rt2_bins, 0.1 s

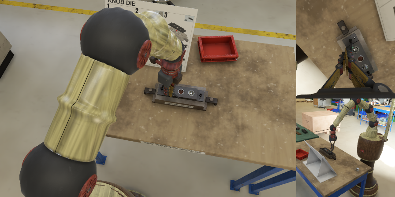R 592 -194 93, 0 1 -100, 85 -52 -1, 0. Base. Camera 89 -196 968, 47 8 -88, 13 -99 -2

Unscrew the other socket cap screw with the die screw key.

0 128 129 135 128 128 128 213 128 128 128
